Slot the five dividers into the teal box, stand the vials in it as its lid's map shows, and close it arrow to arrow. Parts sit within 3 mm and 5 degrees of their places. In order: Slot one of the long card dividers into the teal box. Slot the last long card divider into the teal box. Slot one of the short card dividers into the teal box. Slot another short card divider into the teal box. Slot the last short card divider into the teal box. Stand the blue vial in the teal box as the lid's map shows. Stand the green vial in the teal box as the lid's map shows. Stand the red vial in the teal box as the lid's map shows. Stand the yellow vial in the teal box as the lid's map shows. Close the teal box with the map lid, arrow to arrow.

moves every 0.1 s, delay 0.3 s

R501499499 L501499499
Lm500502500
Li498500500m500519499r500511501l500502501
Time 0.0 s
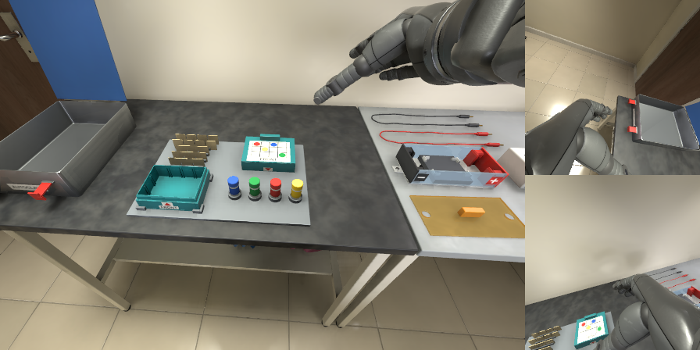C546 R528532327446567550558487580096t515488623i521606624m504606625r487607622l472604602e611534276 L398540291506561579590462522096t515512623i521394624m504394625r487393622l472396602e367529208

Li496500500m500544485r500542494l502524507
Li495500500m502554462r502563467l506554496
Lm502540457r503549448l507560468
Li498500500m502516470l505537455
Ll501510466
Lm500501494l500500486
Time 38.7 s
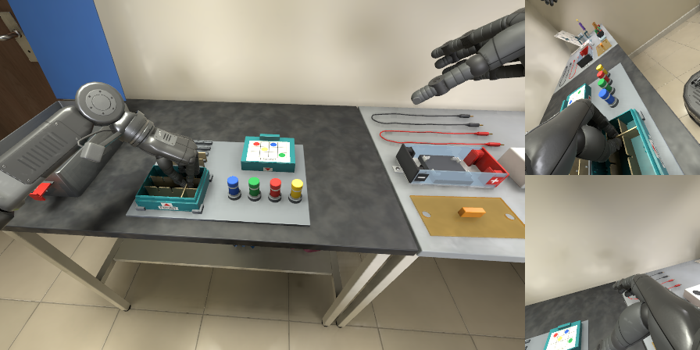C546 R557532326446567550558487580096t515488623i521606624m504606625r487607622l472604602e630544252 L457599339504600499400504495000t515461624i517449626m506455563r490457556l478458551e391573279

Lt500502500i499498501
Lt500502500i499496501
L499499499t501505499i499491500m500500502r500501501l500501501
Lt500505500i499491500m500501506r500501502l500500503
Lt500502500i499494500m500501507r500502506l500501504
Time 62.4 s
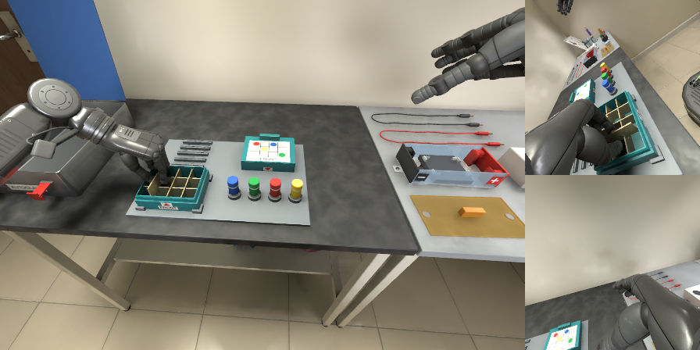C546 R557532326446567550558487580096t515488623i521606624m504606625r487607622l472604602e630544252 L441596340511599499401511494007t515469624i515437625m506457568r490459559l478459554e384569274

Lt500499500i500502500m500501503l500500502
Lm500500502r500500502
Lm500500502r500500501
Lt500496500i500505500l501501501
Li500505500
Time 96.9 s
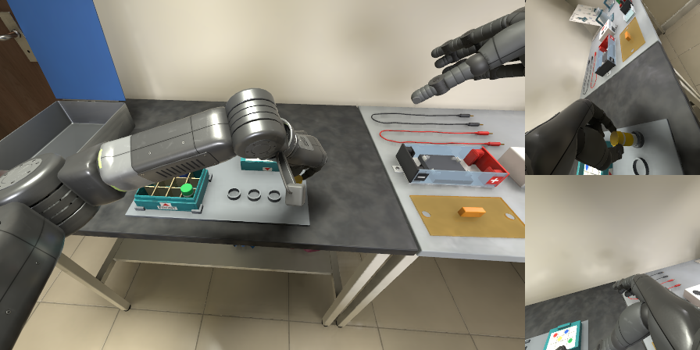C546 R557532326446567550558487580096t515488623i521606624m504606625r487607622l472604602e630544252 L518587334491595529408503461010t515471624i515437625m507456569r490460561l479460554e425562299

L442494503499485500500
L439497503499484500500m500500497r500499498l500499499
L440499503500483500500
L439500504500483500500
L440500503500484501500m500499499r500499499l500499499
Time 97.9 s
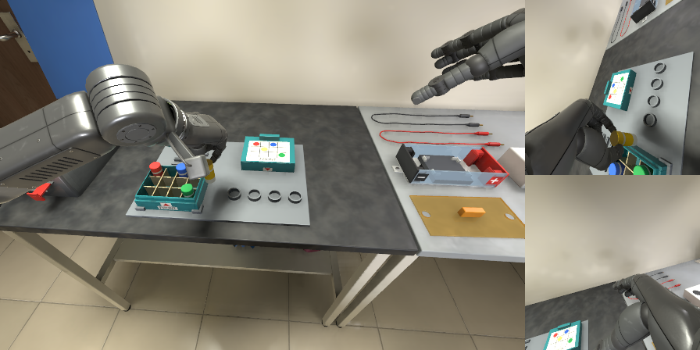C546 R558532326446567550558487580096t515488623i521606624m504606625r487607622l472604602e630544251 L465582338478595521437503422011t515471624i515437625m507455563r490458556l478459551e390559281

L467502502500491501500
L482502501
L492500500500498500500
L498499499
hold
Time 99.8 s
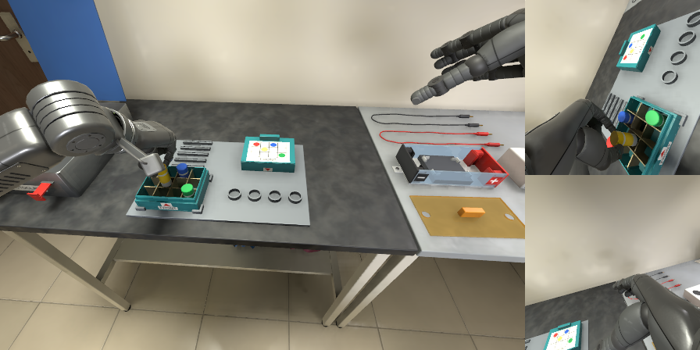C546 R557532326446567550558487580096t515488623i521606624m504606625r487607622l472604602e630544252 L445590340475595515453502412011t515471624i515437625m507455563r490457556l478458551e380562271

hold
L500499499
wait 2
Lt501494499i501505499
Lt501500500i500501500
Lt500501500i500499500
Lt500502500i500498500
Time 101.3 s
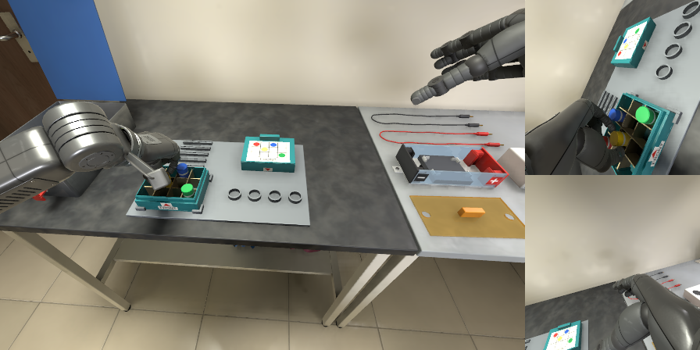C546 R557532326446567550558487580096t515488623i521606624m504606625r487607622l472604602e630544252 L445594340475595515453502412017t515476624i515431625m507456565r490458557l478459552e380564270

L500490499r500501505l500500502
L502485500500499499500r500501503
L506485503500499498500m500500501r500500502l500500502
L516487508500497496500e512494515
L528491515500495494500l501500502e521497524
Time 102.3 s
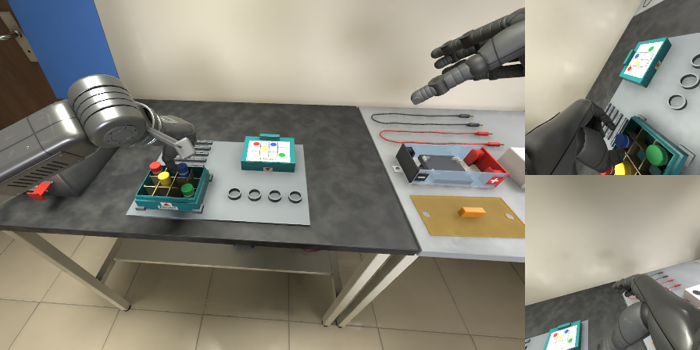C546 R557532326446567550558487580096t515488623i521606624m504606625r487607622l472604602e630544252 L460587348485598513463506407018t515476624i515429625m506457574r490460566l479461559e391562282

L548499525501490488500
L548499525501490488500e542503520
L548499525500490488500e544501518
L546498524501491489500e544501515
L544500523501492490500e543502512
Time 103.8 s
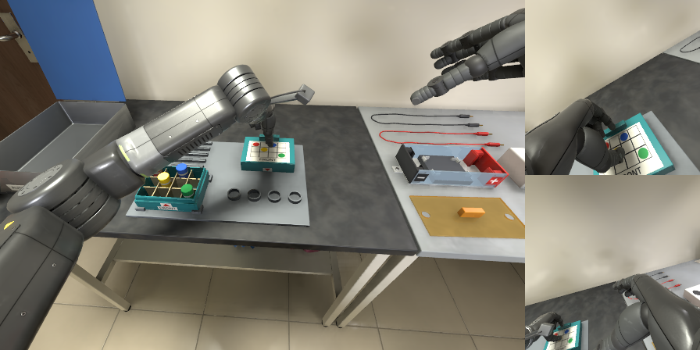C546 R557533326446567550558487580096t515488623i521606624m504606625r487607622l472604602e630544252 L506590371517598512495513401018t515476624i515429625m506457574r490460566l478461560e431567300

Lt500546492i503454489m498454540r498476541l499493530
Lt499548484i504457486m498423529r495435544l494459544
Lt500534483i503469485m499427507r499414518l488422522
Lt500516488i503485490l491425492
Lt501505494l497460483
Lr500492495l502487489
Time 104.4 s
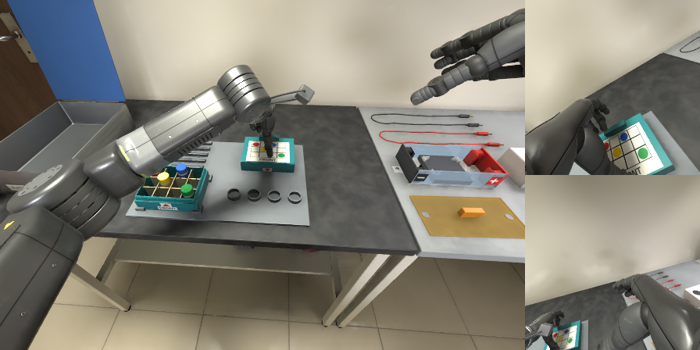C546 R557533326446567550558487580096t515488623i521606624m504606625r487607622l472604602e630544251 L506590371517598512495513401096t514527615i518380614m504396617r486416616l475438602e431567300

L499499499t500497502i501502503m500503503r500501502l503500500
L499503499t500491508i500509508m500509508r500508508l503506506
L499509499t500489509i500512510m500512510r500511509l502507507
L499515499t500493506i500502501m500501500r500506505l501502503
L499519498t500498501i500502500m500501499r500505503l500502502
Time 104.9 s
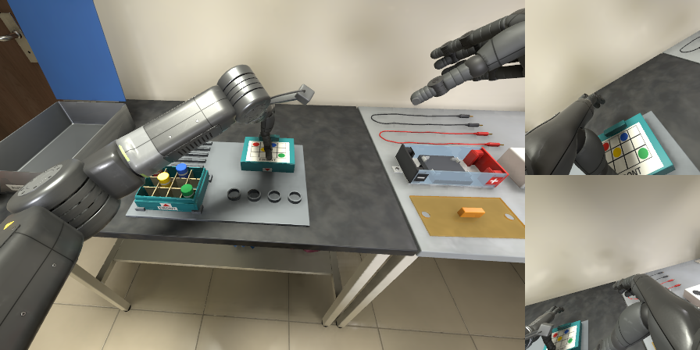C546 R557533326446567550558487580096t515488623i521606624m504606625r487607622l472604602e630544251 L506590371517598512495513401096t515533610i521374611m504373612r488373608l471381590e431567300

L499520498501500500500t500502498i500503502m500504502
L499519499t500501499m500504503
L498516499t500498501m500504503
L498511499i500501500m500499500
L499506499t500495502i500503501m500501501
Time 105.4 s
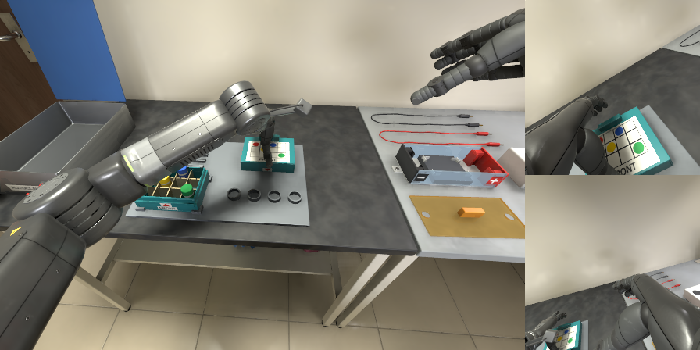C546 R557533326446567550558487580096t515488623i521606624m504606625r487607622l472604602e630544251 L506598371517598513495514401096t515527614i521381616m504380617r488382615l472387596e430572298

Lt500499501i501500500m500499500
Lt500497501i500502501m500501500
Lt500501500i500499500m500501500
Lt500501500m500501501
hold
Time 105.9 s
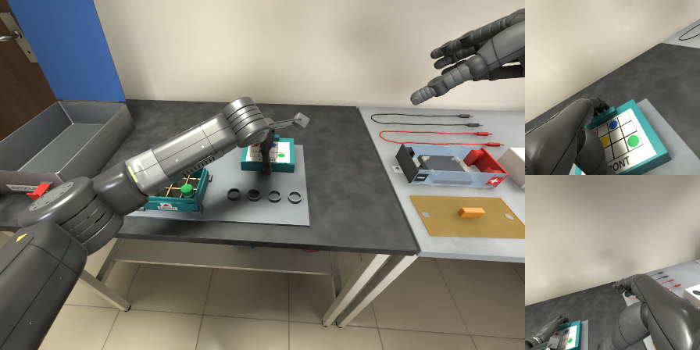C546 R557533326446567550558487580096t515488623i521606624m504606625r487607622l472604602e630544251 L506603371517598513495514401096t515523617i521384617m504382618r488382615l472387596e430574298

hold
L498498499
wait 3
Lt500498501i500503502m500503502r500502502l500503502
Lt500495503i500505503m500505503r500504503l500505504
Li500505503m500506503r500505503l500508505
Li500505503m500505503r500506503l500507505
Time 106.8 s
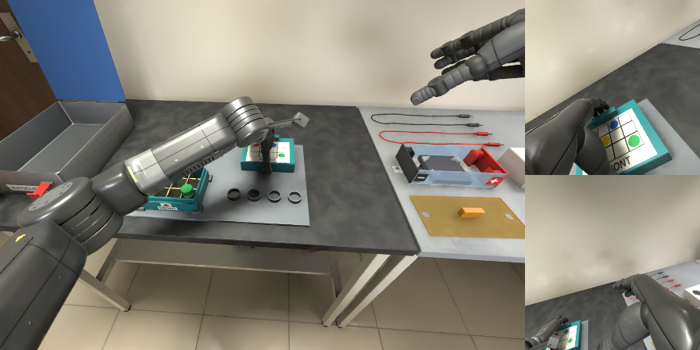C546 R557533326446567550558487580096t515488623i521606624m504606625r487607622l472604602e630544252 L505602371517598513495514401096t515523617i521383618m504383619r488382615l472387596e430574298

Lt500498501i500505503m500505503r500505503l500505503
Lt500498501i500505503m500505503r500504503l500501501
Lt500495503i500506503m500505502r500504502
Lt501500500i500501500m500505501r500506501l500501500
Lt500499500m500505500r500506500l500503502
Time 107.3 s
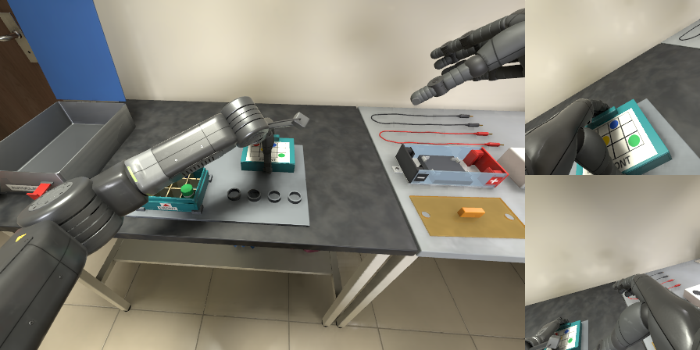C546 R557533326446567550558487580096t515488623i521606624m504606625r487607622l472604602e630544252 L505602371517598513495514401096t515518620i521391623m504392625r488391620l472398603e430574298

Lm500504500r500506500l500501500
Lm500504500r500506500l500499500
Lt500497501i500504501m500499500r500501500l500499500
Lt500489503i500506502m500501500r500502501l500502501
Lt500482505i500509503m500503500r500503501
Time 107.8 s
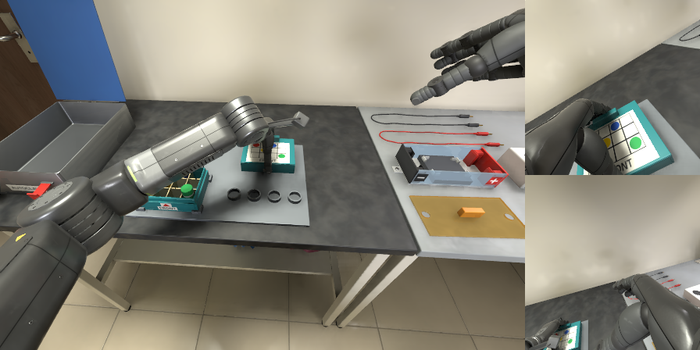C546 R557533326446567550558487580096t515488623i521606624m504606625r487607622l472604602e630544252 L505602371517598513495514401096t515519620i521391623m504398625r488398621l472399604e430574298

L499499499t499478505i500511503m500505500
L499494500t499480505i500512504
L499486499
L496471497e497483503
L492460494
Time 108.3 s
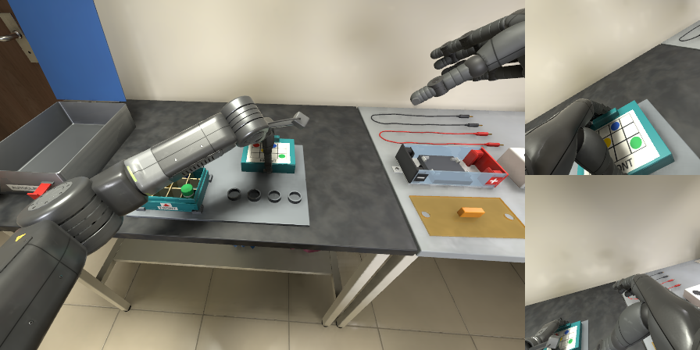C546 R557533326446567550558487580096t515488623i521606624m504606625r487607622l472604602e630544252 L505602371517598513495514401096t516517621i521393624m504398625r488398621l473404606e430574298

L483460491
L477468486
L466481481499501500500
L459490477t498481504i499511503m500506501
L452497474e453503482
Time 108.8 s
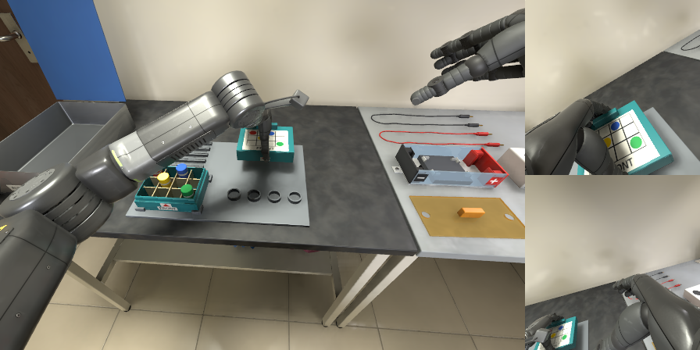C546 R557533326446567550558487580096t515488623i521606624m504606625r487607622l472604602e630544252 L501588369517598513495514401096t516517621i521393624m504398625r488398621l473404606e424566299

L450498472
L450499472t497484503m501508500r501506501l499498499
L450499471499501500500
L449500471
L450499472
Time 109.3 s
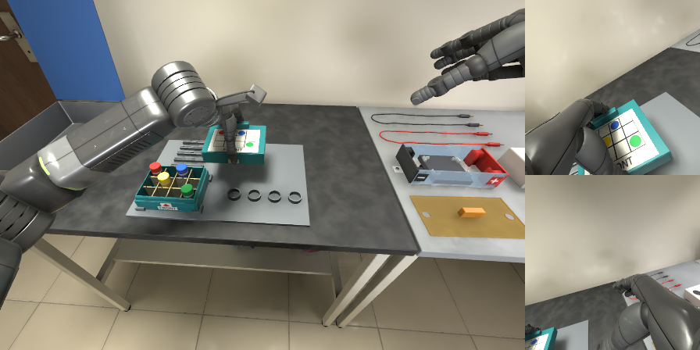C546 R557532326446567550558487580096t515488623i521606624m504606625r487607622l472604602e630544251 L480584357517598513494514401096t516515622i521393624m504397625r488397621l473404606e403567289

L452499473499500500500t496485502m500509501e460496463
L457499476
L468499482
L479499488t495487502i501513504m501511501
L490499494
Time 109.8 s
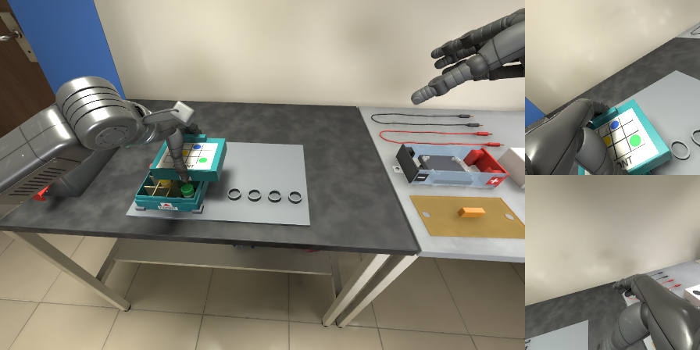C546 R558532326446567550558487580096t515488623i521606624m504606625r487607622l472604602e630544251 L457584344517598512494513401096t516514622i521392623m504396625r488396621l473404606e382567272

L496499497499500500500
hold
hold
Lt494487502m500511501r500508502
hold
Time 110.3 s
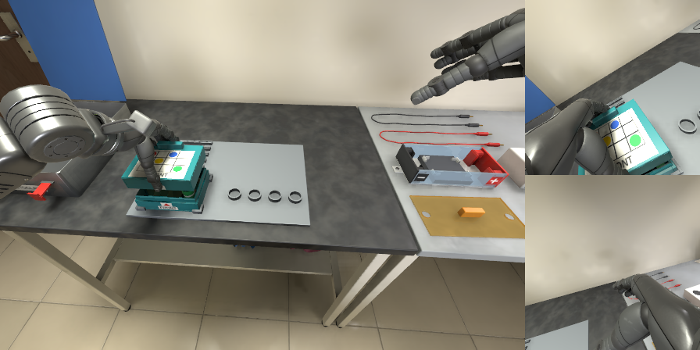C546 R558532326446567550558487580096t515488623i521606624m504606625r487607622l472604602e630544252 L449584340517598511494512401096t516514622i521392623m504396625r488396621l473404606e378567267

hold
L501499499
Lt496488502i500513504l500499499
hold
hold
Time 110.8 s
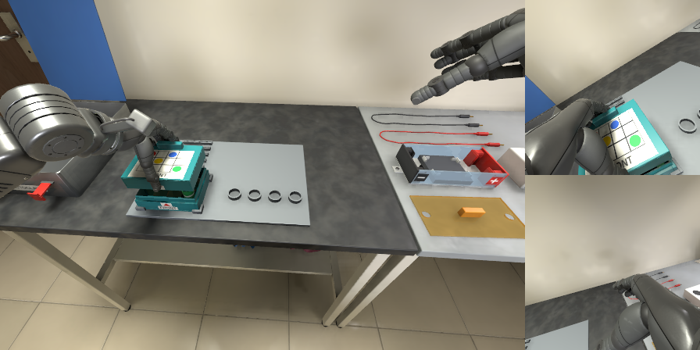C546 R557532326446567550558487580096t515488623i521606624m504606625r487607622l472604602e630544252 L449584340517598511494512401096t515514622i521392623m504395625r488395621l473403606e378567267

L500503499
L499507498499500501500
L499512498
L499513499
L500513499
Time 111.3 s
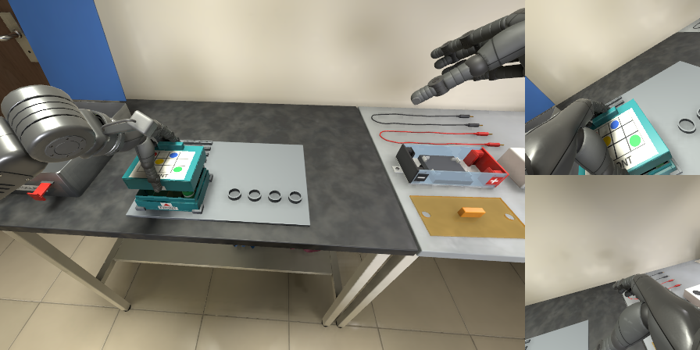C546 R557532326446567550558487580096t515488623i521606624m504606625r487607622l472604602e630544252 L449586340516598510494512401096t515515622i521392623m504395625r488395621l474405607e378567267

L500510499
L500507499t497488502l498497499
L500505499
hold
hold
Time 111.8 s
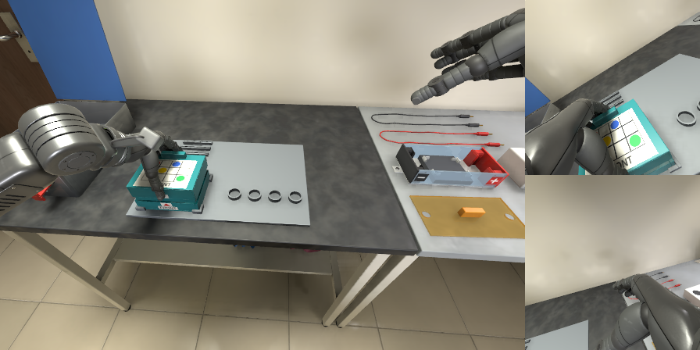C546 R558532326446567550558487580096t515488623i521606624m504606625r487607622l472604602e630544252 L449592340516598510494511401096t515515622i521392623m504395625r488395621l473404607e378570266

L500504499
L500508499
L500512498
L499513498
L499515498
L499517498
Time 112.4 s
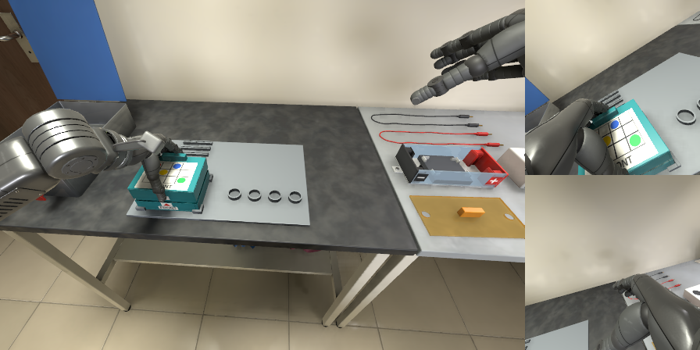C546 R557532326446567550558487580096t515488623i521606624m504606625r487607622l472604602e630544252 L449593340516598510494512401096t515514622i521391623m504395625r488395621l472402606e378570266

L500515498t500482503m500508501r499504501l500499500
hold
hold
hold
hold
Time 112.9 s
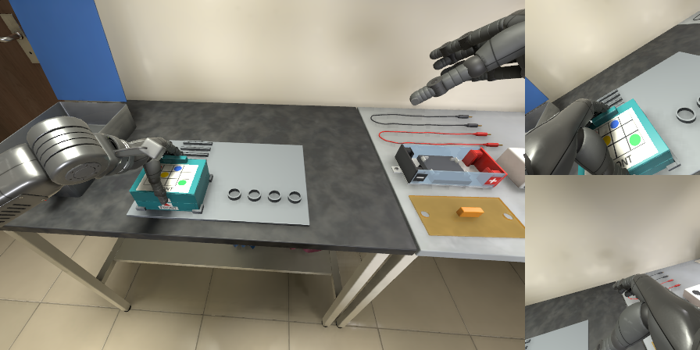C545 R557533327446567550558487580096t515488623i521606624m504606625r487607622l472604602e630544253 L449595340516598511494512401096t517513622i521390622m504394625r488394621l472402605e377571266

L500510499
L500505499
L500501499
L500498499
L500497499
hold
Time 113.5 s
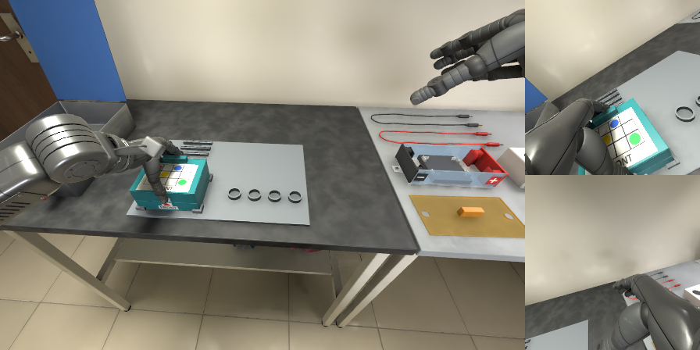C546 R557532326446567550558487580096t515488623i521606624m504606625r487607622l472604602e630544252 L449594340516598510493511401096t517512623i521389622m504394625r488394621l472402606e377571265

hold
hold
L500503499t498489502i500511504m500507501r500504501
L500506499t499496501i500504502m500502501r500501500
L500507499t500501500i500501500m500499500r500499500
Lt500501500i500501500m500499499r500499500
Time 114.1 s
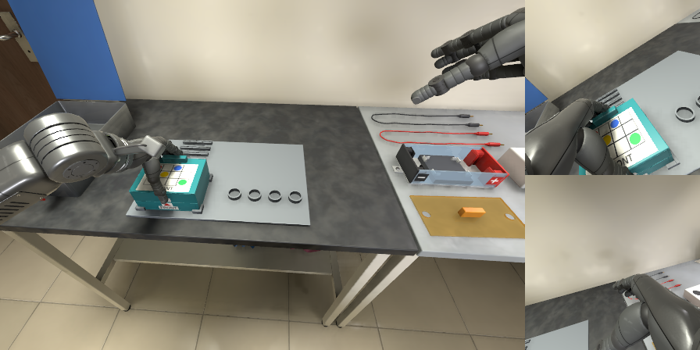C546 R557532326446567550558487580096t515488623i521606624m504606625r487607622l472604602e630544252 L449594339516598510493511401096t518512623i521389622m504394625r488394621l472402606e378571265

Lt500501500i500499499m500498498r500498500l500498499
Lt500499500m500498498r500498500l500497499
Lt500501500i500495497m500495497r500495498l500496498
L500503500t498509495i500491493m500489494r500492495l499484489
L500495500t497512492i500490492m500490494r500491494l499484488
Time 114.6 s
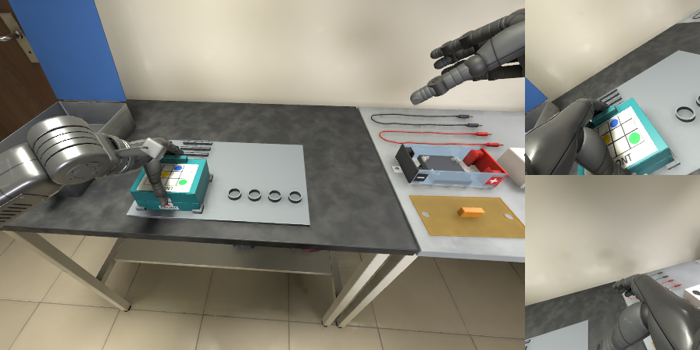C546 R558532326446567550558487580096t515488623i521606624m504606625r487607622l472604602e630544252 L449595340516598511494512401096t518518621i521387621m504391623r488391620l473400605e378571265

L500485499t497506495i500496496m500494496r500495496l499488490e500491503
L499468498t498500498i500502501m501500500l499496497
L498457497t500498501i500505504m500502502l499499499
L491454493m500502501
L484456487l500501501
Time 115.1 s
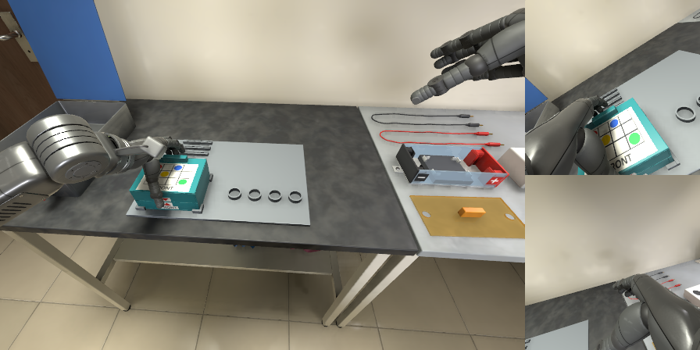C546 R557532326446567550558487580096t515488623i521606624m504606625r487607622l472604602e630544252 L449592339516598510494511401096t515526615i522378613m504380617r488381614l472384594e378569266

L476458482t500499500
L474460479
L478469483
L485479488
L492489494
